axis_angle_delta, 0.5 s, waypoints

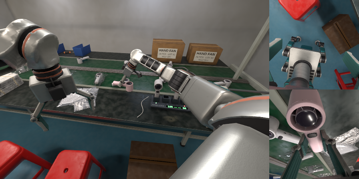R 806 -400 121, 39 30 -87, -61 79 -1, 32. L 495 -22 272, 0 0 -100, 0 -100 0, 144. Camera 136 -51 602, 66 -47 -59, -58 -81 0

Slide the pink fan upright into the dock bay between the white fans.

right position: -6.5 -0.5 4.9; rotation: -0.75 0.08 0.66 32.6; gripper: 0.0
left position: 0.0 0.0 0.0
